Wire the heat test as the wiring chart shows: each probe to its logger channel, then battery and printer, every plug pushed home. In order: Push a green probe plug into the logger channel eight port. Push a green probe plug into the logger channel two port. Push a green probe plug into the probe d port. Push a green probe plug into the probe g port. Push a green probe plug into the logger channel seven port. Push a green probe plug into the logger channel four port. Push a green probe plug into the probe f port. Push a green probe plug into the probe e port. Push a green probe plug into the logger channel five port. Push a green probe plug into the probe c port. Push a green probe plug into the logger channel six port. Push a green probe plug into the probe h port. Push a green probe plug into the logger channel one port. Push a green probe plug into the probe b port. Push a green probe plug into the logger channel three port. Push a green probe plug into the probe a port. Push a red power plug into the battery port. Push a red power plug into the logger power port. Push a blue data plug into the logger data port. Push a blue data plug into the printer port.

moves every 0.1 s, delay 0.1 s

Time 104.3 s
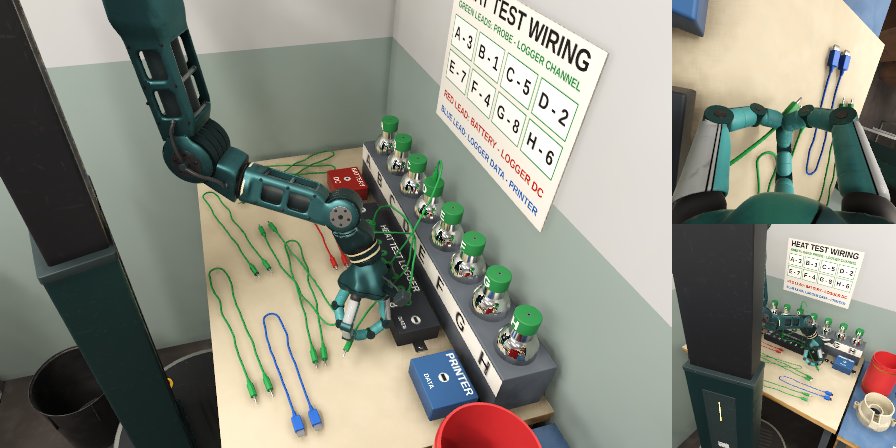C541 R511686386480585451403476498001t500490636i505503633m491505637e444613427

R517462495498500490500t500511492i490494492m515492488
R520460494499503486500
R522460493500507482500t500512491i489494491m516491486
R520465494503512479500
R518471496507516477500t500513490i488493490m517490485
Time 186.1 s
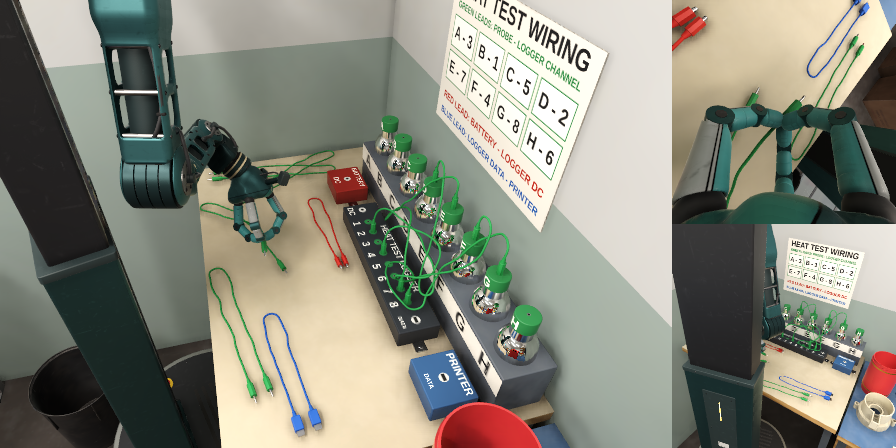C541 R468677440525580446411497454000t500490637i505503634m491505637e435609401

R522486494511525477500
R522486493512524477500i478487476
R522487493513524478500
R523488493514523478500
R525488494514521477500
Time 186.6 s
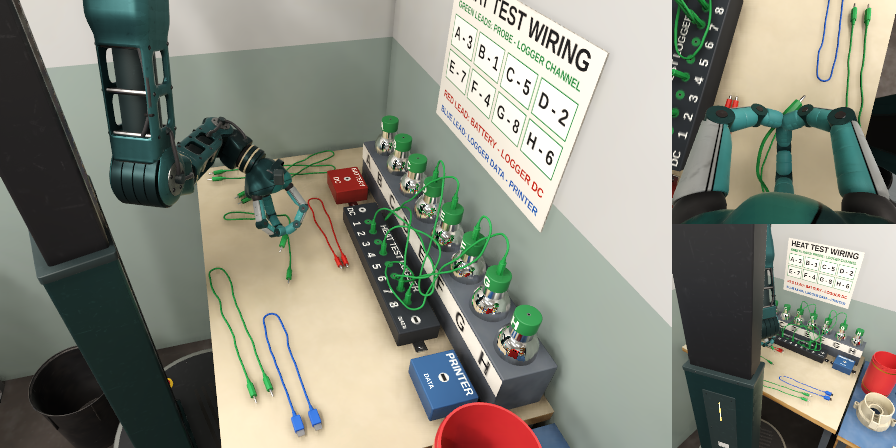C541 R482669436535581453410543508000t500490637i505503635m491505637e431610404

R530489494513519477500m525485472
R534490493513518478500
R537490492513516478500
R539491490513514478500
R540493488513513479500
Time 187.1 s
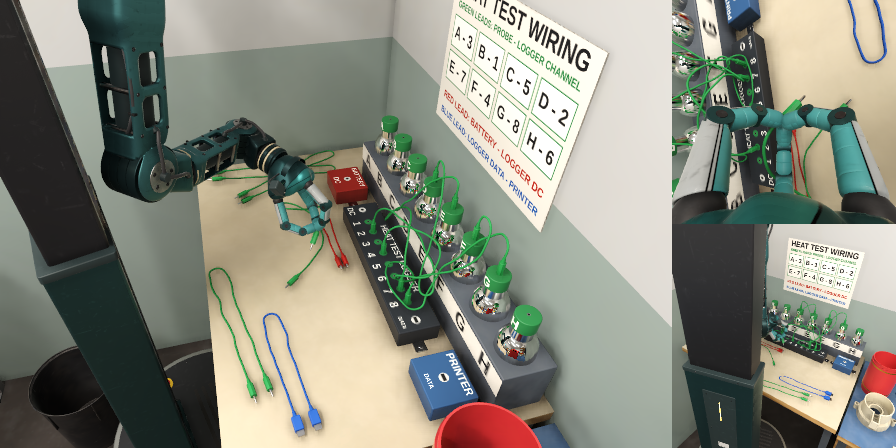C541 R499664433551576459439566545000t500490637i505503635m491505637e426611412

R539495488515512479500
R535498491519511479500
R530503496523511480500
R525510504526510481500
R523515511526509483500
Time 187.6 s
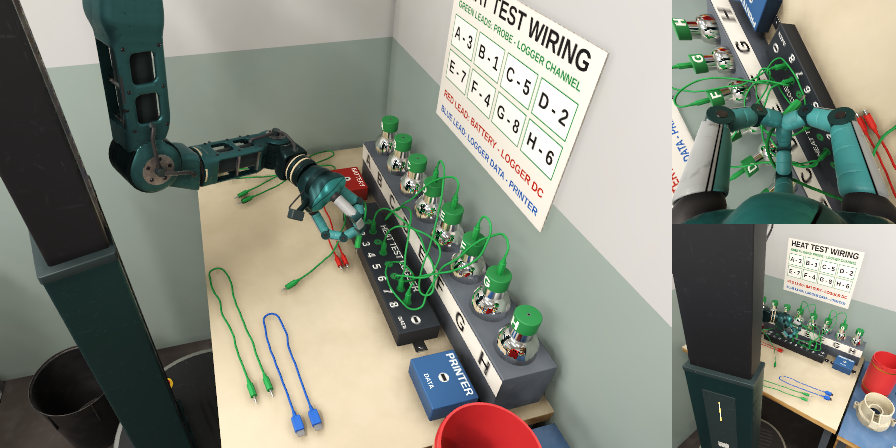C541 R518663429569566470477559578000t500490637i505503635m491505637e427613420

R524521513520507488500
R527524513513505493500
R524524509507503497500
R517522506503501499500
R509513503
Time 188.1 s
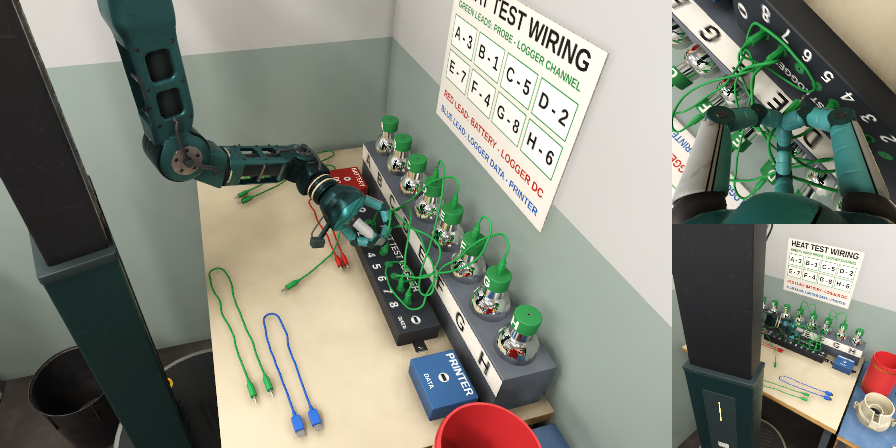C541 R532676435577560481494538593000t500490637i505503635m491505637e440614430

R502504500
Rt500520483i479488478m524486474
Rt500517486i482490483m521488479
Rt500516487i483490485m520489481
hold
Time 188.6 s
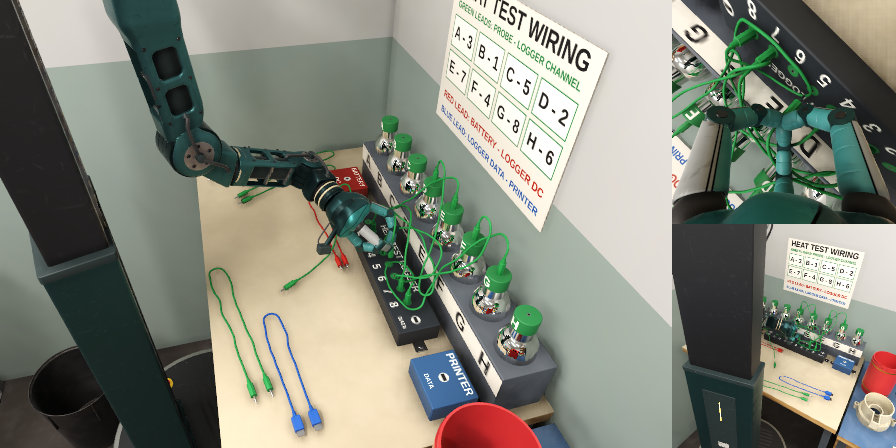C541 R532677435577561481494537593000t500490637i505503635m491505637e441613431

hold
hold
R501500506502500502500
R502500510503500503500
R502504508
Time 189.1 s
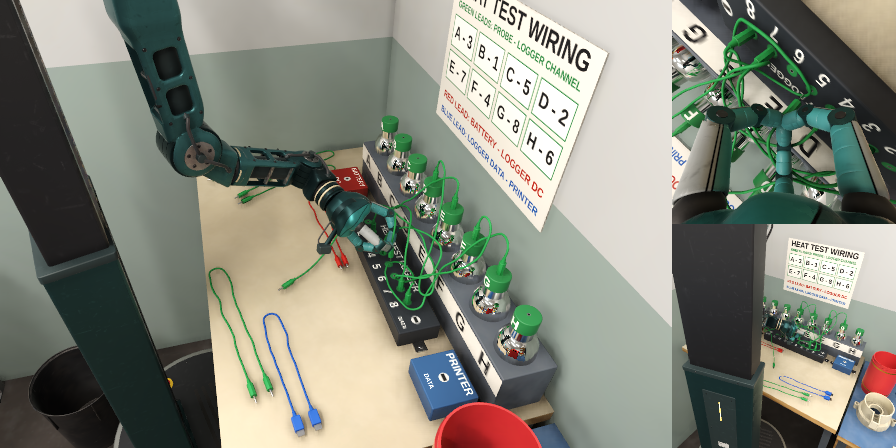C541 R532677437576562482493536593000t500490637i505503635m491505638e441613431

R501508502500500501500
R501506497
R502502492
R502500490
R502500490
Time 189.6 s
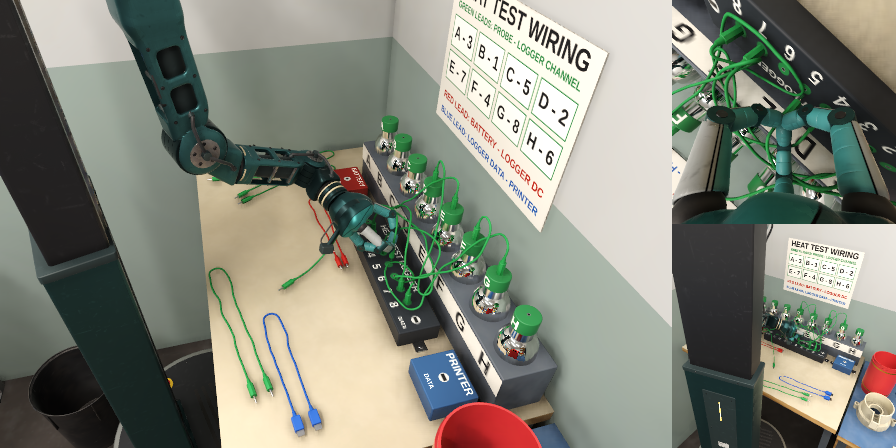C541 R533679436575564482493535593000t500490637i505503635m491505638e442613432

R502500490
R501500491t500517486i482490483m521488479
R500497497t500517487i483490484m520489481
R498495503
R495495508
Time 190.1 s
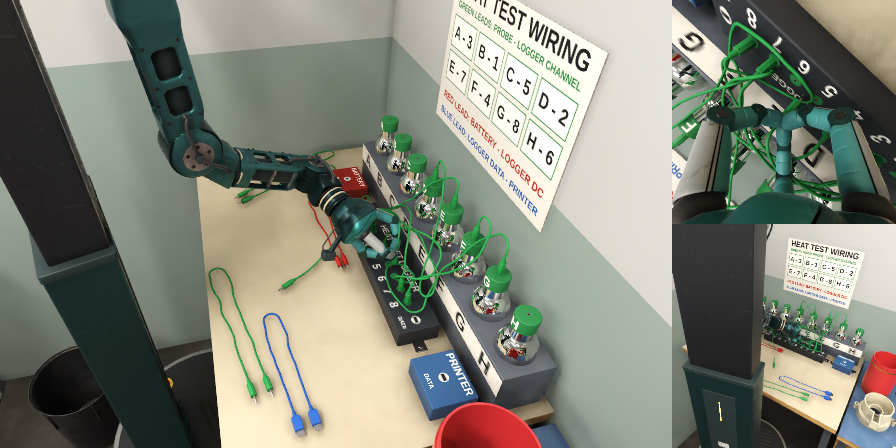C541 R534678432575564482493535593000t500490638i505503635m491505638e441613430

R494496510
R496498507
Rm520488480
hold
hold
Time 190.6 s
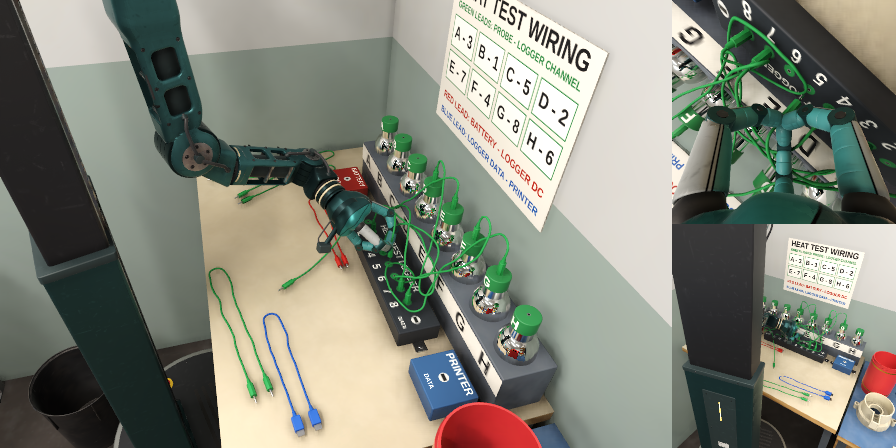C541 R532677436575563482493535593000t500490638i505503635m491505638e440613430

R503499502
R505500505
R504504504
R502507501
R501506496
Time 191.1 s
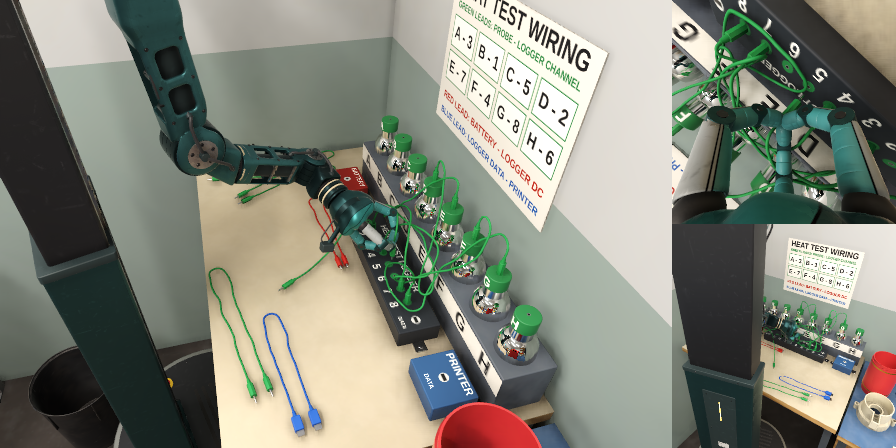C541 R534679437575563482493535593000t500490638i505503635m491505638e443613432

R501502492
R502500490
R502500490
R502501490t500518485i482490482m521488478
R503500491t500517486i483490484m520488480
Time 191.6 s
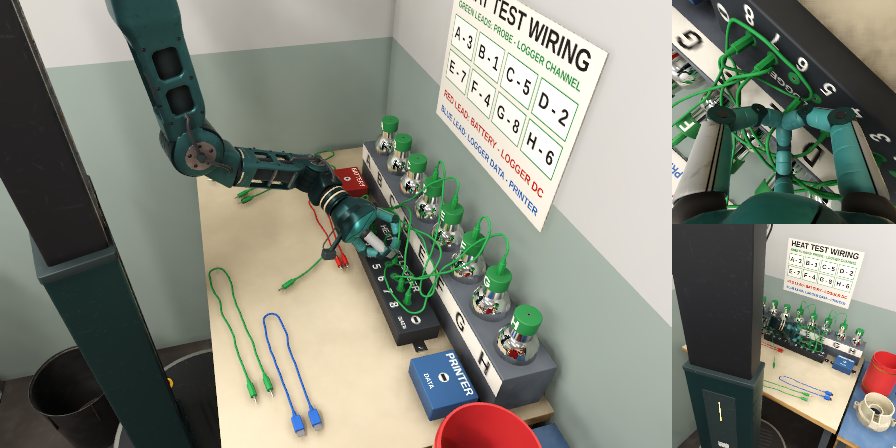C541 R535679432575564482493535593000t500491638i505503635m491505638e442613431

R502500491
R501500492
R499497498
R497495506
R493495515
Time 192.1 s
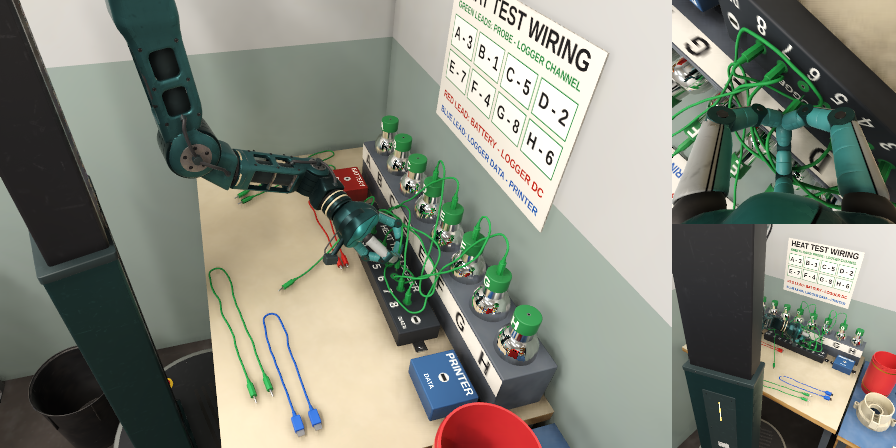C541 R535678430575564482493535593000t500490638i505503635m491505638e440613430

R491496519
R494498513
hold
hold
hold
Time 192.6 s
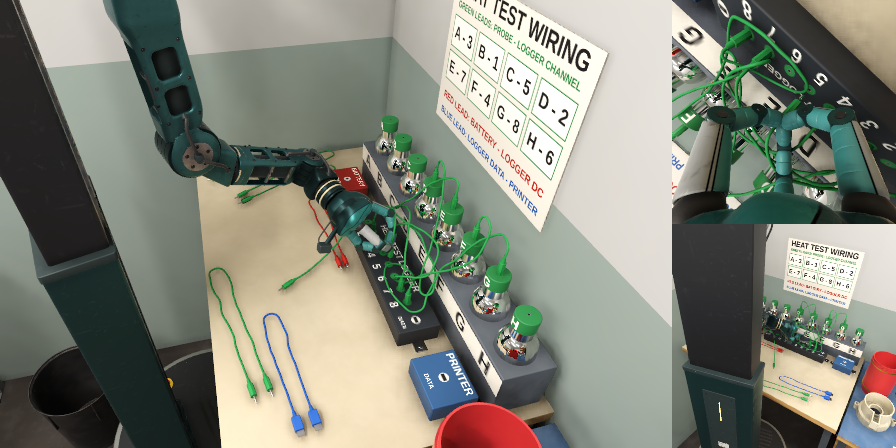C541 R532677435575563482493535593000t500490638i505503635m491505638e440613430

R492500496
R485501493
R487504495
R496506498
R504505498
